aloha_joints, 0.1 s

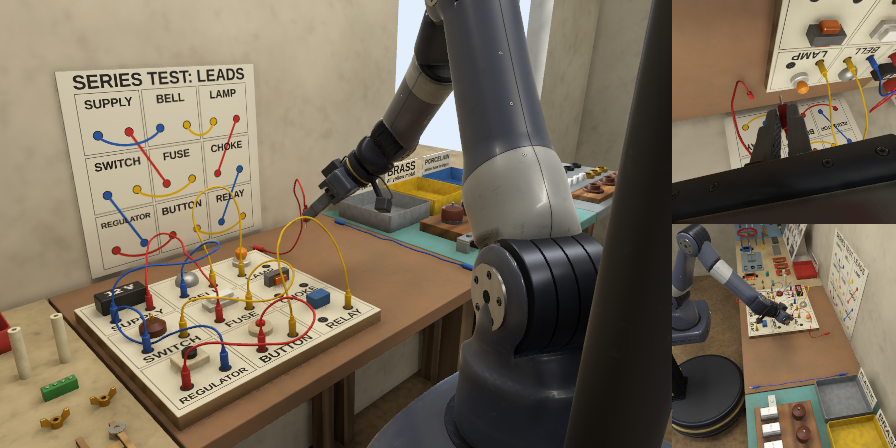R joints 31 40 88 62 44 -97, 591 -162 144, 63 34 -70, -41 91 7, 10. Torso joints 476. Base. Camera -123 463 467, 67 -65 -34, -70 -72 0
[0.548, 0.692, 1.539, 1.079, 0.774, -1.702, 0.09, 0.476, 0.000, 0.000, 0.000]

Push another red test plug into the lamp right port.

[0.447, 0.796, 1.505, 1.187, 0.671, -1.834, 0.00, 0.476, 0.000, 0.000, 0.000]
